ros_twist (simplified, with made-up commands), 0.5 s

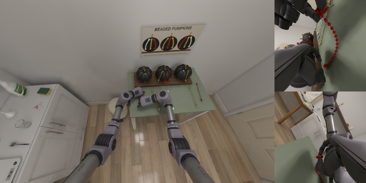R 523 -28 868, 28 38 -88, -38 89 26, 1, tips 15 34 108, 22 56 109, 5 45 63, -12 43 56, -28 41 51. L 665 -14 841, 69 -2 -72, -13 98 -15, 11, tips 15 -28 108, 22 -64 110, 5 -43 74, -11 -40 66, -27 -38 59. Base. Head 0 60. Camera 227 0 1592, 50 0 -87, 0 -100 0

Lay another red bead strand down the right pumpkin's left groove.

right_twist: {linear: {x: 0.002, y: 0.000, z: -0.001}, angular: {x: 0.03, y: -0.06, z: 0.03}}
right_gripper: {position: 0.000}
right_thumb: {thumb_x: 0.000, thumb_y: 0.000, thumb_z: 0.000}
right_index: {index_x: 0.000, index_y: 0.000, index_z: 0.000}
right_middle: {middle_x: 0.000, middle_y: 0.000, middle_z: 0.000}
right_ring: {ring_x: 0.000, ring_y: 0.000, ring_z: 0.000}
right_little: {little_x: 0.000, little_y: 0.000, little_z: 0.000}
left_twist: {linear: {x: -0.003, y: -0.003, z: -0.007}, angular: {x: 0.01, y: 0.01, z: 0.00}}
left_gripper: {position: 0.011}
left_thumb: {thumb_x: 0.000, thumb_y: 0.000, thumb_z: 0.000}
left_index: {index_x: 0.000, index_y: 0.000, index_z: 0.000}
left_middle: {middle_x: 0.000, middle_y: 0.000, middle_z: 0.000}
left_ring: {ring_x: 0.000, ring_y: 0.000, ring_z: 0.000}
left_little: {little_x: 0.000, little_y: 0.000, little_z: 0.000}
cmd_vel: {linear: {x: 0.000, y: 0.000}, angular: {z: 0.000}}
head: {pan: 0.00, tilt: 0.00}
